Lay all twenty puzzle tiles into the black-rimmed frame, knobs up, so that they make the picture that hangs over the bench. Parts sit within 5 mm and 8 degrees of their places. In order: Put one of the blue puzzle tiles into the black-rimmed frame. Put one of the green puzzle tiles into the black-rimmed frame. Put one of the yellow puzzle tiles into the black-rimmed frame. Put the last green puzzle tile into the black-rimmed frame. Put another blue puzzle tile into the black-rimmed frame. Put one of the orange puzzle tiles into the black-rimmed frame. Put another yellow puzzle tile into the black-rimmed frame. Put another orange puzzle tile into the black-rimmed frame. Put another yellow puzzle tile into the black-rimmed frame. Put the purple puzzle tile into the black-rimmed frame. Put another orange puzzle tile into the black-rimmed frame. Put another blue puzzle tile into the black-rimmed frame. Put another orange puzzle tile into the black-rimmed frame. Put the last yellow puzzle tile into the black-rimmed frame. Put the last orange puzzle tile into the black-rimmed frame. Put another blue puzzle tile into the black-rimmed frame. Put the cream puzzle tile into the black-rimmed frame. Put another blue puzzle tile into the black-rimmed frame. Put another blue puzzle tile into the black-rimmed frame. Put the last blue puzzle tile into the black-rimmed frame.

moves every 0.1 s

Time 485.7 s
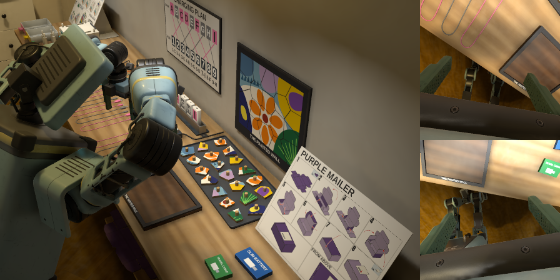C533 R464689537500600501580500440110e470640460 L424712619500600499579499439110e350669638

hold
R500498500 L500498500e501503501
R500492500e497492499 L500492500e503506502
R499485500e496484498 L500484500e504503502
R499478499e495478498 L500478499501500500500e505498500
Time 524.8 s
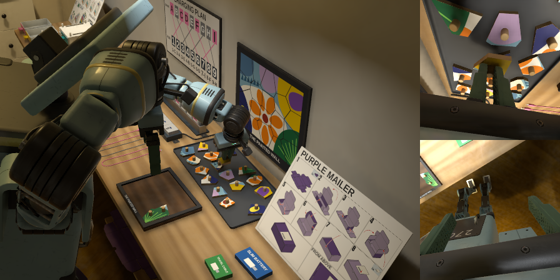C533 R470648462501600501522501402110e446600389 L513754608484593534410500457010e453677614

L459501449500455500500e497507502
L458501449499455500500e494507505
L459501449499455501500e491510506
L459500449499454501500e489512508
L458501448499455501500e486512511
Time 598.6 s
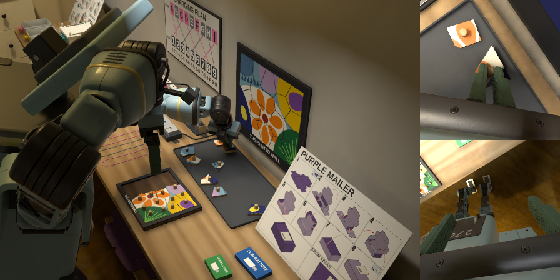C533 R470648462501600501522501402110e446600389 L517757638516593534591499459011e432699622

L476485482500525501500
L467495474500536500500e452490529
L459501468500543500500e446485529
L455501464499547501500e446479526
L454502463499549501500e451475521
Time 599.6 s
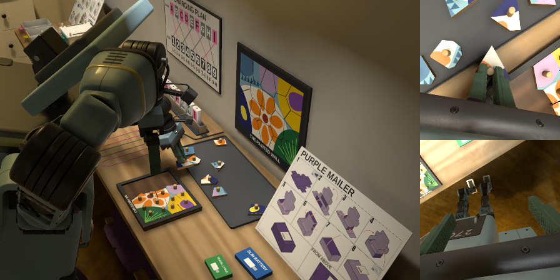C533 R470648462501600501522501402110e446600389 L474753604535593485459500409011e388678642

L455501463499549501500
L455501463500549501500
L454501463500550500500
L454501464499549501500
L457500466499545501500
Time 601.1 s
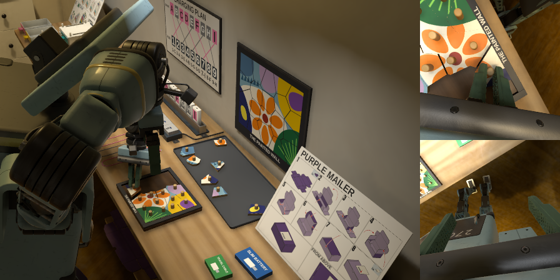C533 R470648462501600501522501402110e446600389 L436757574490592463403500525011e387680642

L500511500501499499500
L500508498
L499504495
L500502496
L501502498
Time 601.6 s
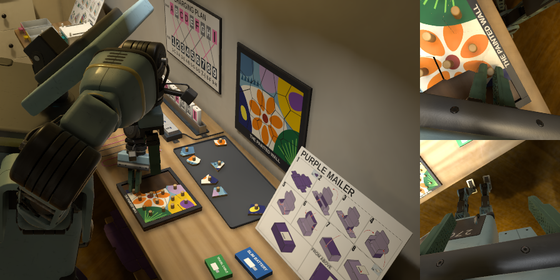C533 R470648462501600501522501402110e446600389 L436761572491593463403500524011e387683641

L501502499
hold
L500501500500500500500
Le503498500
hold
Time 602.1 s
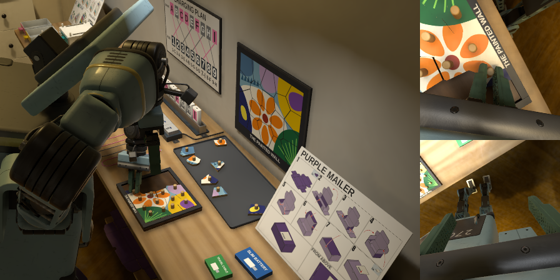C533 R470648462501600501522501402110e446600389 L436761572491593463403500524011e388683641

hold
L501501499500500500510
hold
L500500500
hold
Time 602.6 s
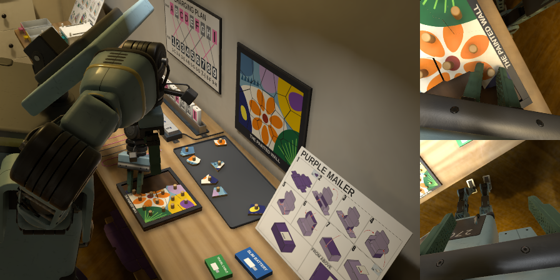C533 R470648462501600501522501402110e446600389 L436761572491593463403500525021e388683641

L500498501
L500492500
L501486500
L508485499500497500500
L517488497500493500500
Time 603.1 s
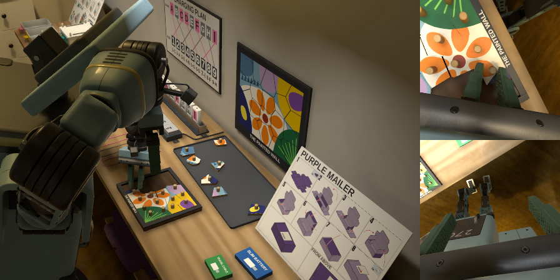C533 R470648462501600501522501402110e446600389 L439756572492593463402500521021e388681642

L533493494501486500500
L548498492502480500500
L558500490502477500500
L563500489502475500500
L565499489502474500500
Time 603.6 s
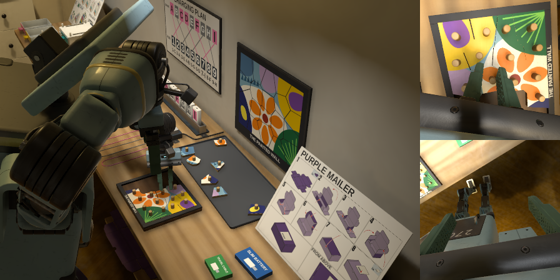C533 R470648462501600501522501402110e446600389 L467755567505594466402499482021e403694637

L564499489503474500500e544521479
L565499489503473500500
L565500489503473500500
L564501489502473500500
L564499489502474500500
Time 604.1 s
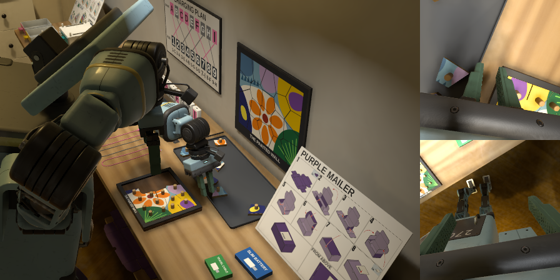C533 R470648462501600501522501402110e446600389 L502755561519595476422499437021e428704622

L564499490502474501500
L564500490502474501500
L560500490502475501500
L553501491501478501500
L539508494501484500500
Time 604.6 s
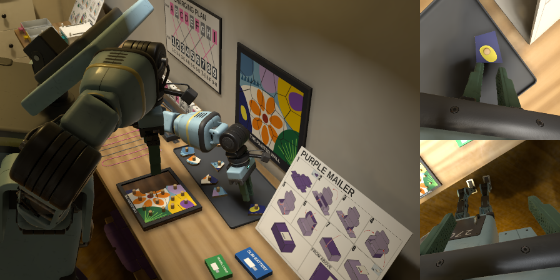C533 R470648462501600501522501402110e446600389 L533755555523596488457499410021e451704600

L524514497501490500500
L511511500501495500500
hold
L500501501
hold
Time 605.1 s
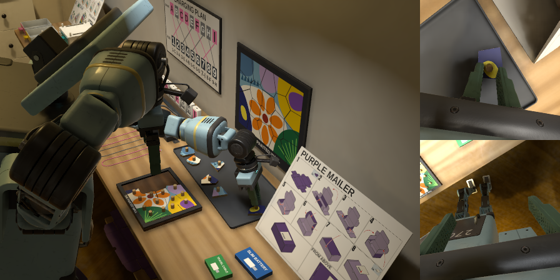C533 R470648462501600501522501402110e446600389 L537759555524597490463500407021e455703593

hold
hold
L500505500
L500511500
L500513500
L501510500
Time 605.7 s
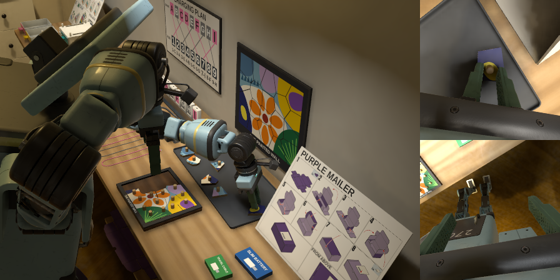C533 R470648462501600501522501402110e446600389 L537762555524597490463500407021e454705592

L501506500
hold
hold
hold
L499500500500500500493
Le500497503
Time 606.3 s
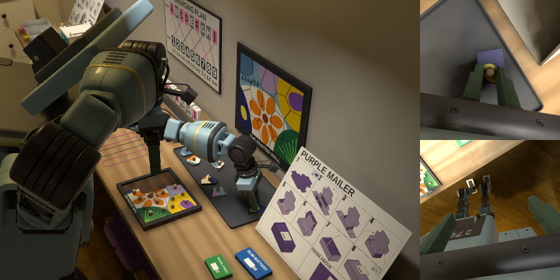C533 R470648462501600501522501402110e446600389 L538764555524597490463500407015e454705591

L500500500500500500494
hold
L500500500500500500496
hold
L500495500500500500496
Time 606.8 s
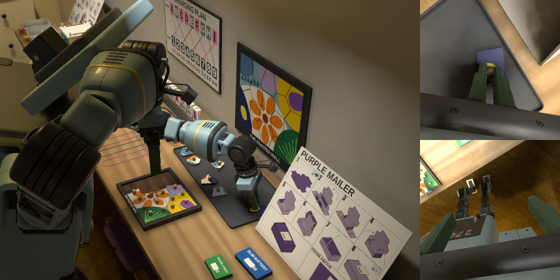C533 R470648462501600501522501402110e446600389 L538764555524597490463500407011e454704592

L500487499
L497479501500503500500
L490476503500508500500
L477481507500516500500
L462491510500527500500
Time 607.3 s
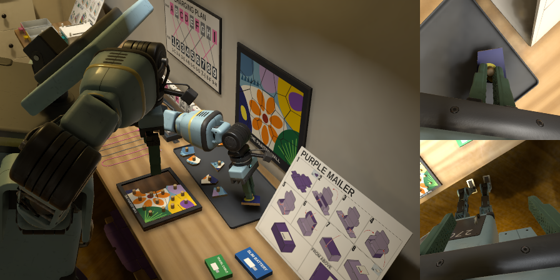C533 R470648462501600501522501402110e446600389 L531754557523596487447501415011e452702599

L451499514500535501500
L445501516500541501500
L442501516500543501500
L440501516500543501500
L440501515500543501500
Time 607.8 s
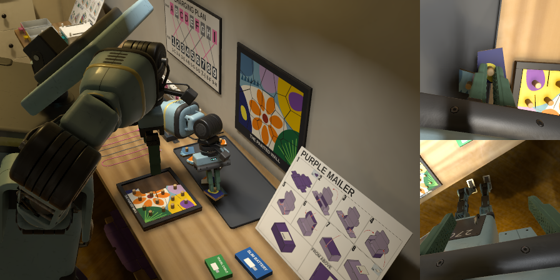C533 R470648462501600501522501402110e446600389 L501753565508597475403501475011e434701619

L441502516500544501500e469487528
L441502516500544501500
L441501516500544501500
L440501516500544501500
L441500516500543501500
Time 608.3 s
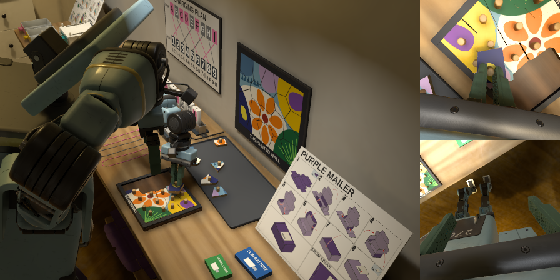C533 R470648462501600501522501402110e446600389 L469754574488597478415501553011e417694632

L441500516500543501500
L441501517500543501500
L443501516500542501500
L447501514500539501500
L457502512500531501500
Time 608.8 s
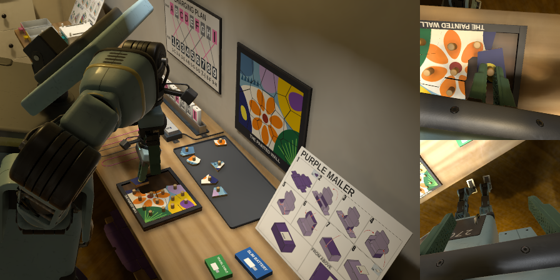C533 R470648462501600501522501402110e446600389 L439754582476597493475501597011e401686640

L471503508500521501500
L485503504500512501500
hold
L499500500
hold
hold
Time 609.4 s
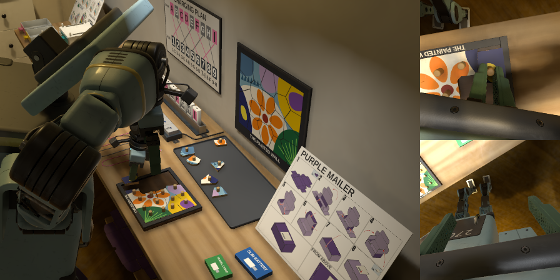C533 R470648462501600501522501402110e446600389 L433755584474597497490501599011e396684641

L500507500
L499513500
L499514500500500501500
L500511500
L499508501
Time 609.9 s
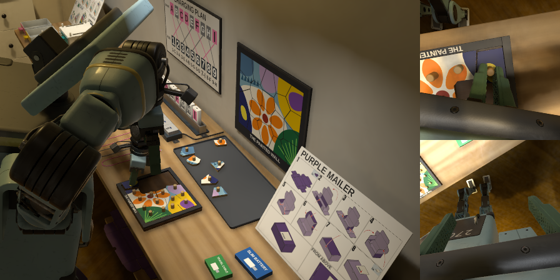C533 R470648462501600501522501402110e446600389 L433760584473596496490501599011e397686640

L496505501
L496503501
L498502499
hold
L498501499
hold
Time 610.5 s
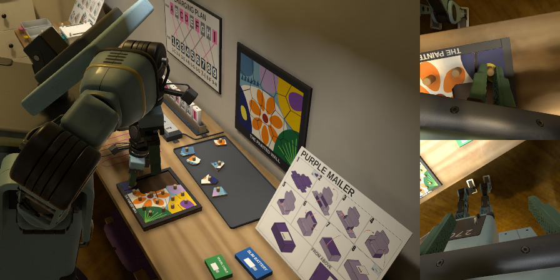C533 R470648462501600501522501402110e446600389 L432762584474597497490501599011e396686640

hold
L498501499500500500510
hold
hold
hold
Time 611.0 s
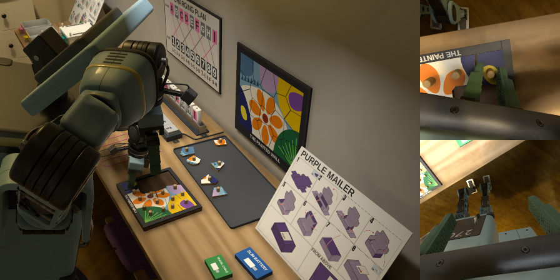C533 R470648462501600501522501402110e446600389 L431762584474597497490501599021e396686640

L501495500
L501487500
L503482504500498500500
L508484508500495498500
L519490517501490495500
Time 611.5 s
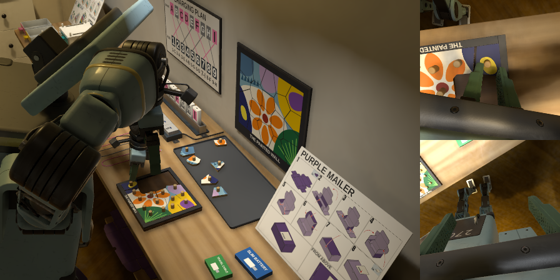C533 R470648462501600501522501402110e446600389 L434755586477597495485501599021e395683641

L532496529502483493500
L542499537503478491500
L547500542504476490500
L550499545505474489500e504494501
L550499545506474489500
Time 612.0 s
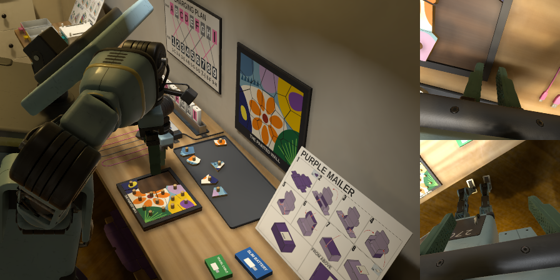C533 R470648462501600501522501402110e446600389 L458754608496600497444500583021e394678642

L550500544508474490500
L551500545509474491500
L551500545510474492500
L551500545510474492500
L550500545511474493500
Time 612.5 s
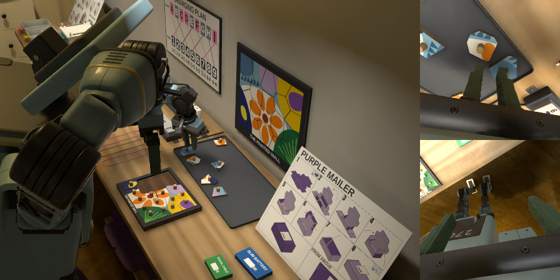C533 R470648462501600501522501402110e446600389 L483755629508599512414500552021e405684640

L550499545512473495500
L549499542512475496500
L545500538511477497500e550506478
L537503532510481498500
L526510522507487499500
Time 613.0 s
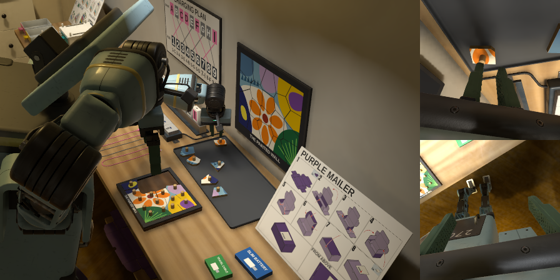C533 R471648462501600501522501402110e446600389 L507755651504594533400500510021e429689629

L515513512504493500500
L506508505503497500500
hold
hold
hold
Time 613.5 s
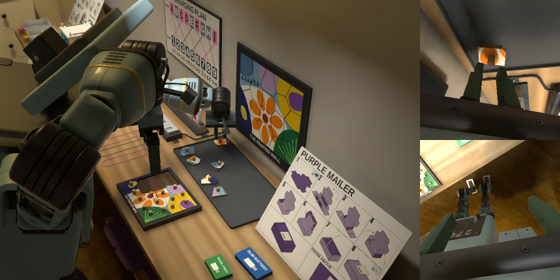C533 R470648462501600501522501402110e446600389 L511758654501593537400500503021e436691624

L500506499
L500511499
L500513500
L500511500
L499507500
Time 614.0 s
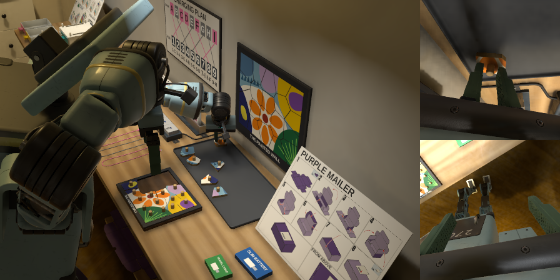C533 R470648462501600501522501402110e446600389 L511764654501593537400500503021e436693623

hold
hold
hold
L500500500500500500493
hold
L500500500500500500493
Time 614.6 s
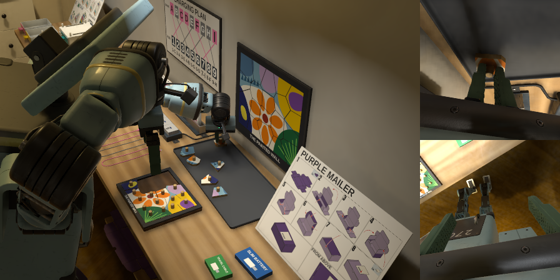C533 R470648462501600501522501402110e446600389 L511764654501593537400500503013e436693623

L500500500500500500495
hold
L500500500500500500496
hold
L500500500500500500496
L500495500
L500487500
L498479497
